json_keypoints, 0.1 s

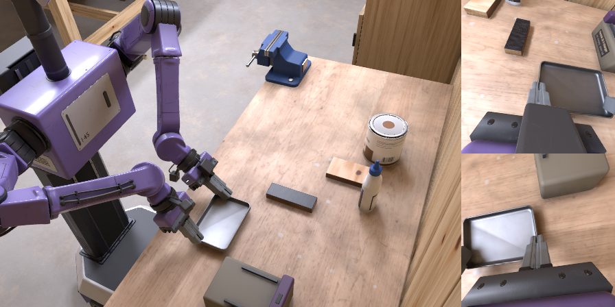R 550 -168 32, 50 0 -86, 0 -100 0, 2. L 554 -11 32, 76 0 -65, 0 -100 0, 2. Camera 965 -623 949, -37 59 -72, 89 45 -8
{"right": {"points": [489.9, -168.1, 135.7, 550.1, -156.9, 31.9, 550.1, -179.2, 31.9]}, "left": {"points": [462.1, -10.9, 109.1, 553.7, -22.1, 31.7, 553.7, 0.2, 31.7]}}

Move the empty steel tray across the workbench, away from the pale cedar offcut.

{"right": {"points": [489.3, -168.0, 125.6, 549.4, -158.5, 21.7, 549.3, -178.5, 21.8]}, "left": {"points": [462.0, -10.8, 99.8, 553.8, -21.0, 22.5, 553.9, -1.0, 22.5]}}
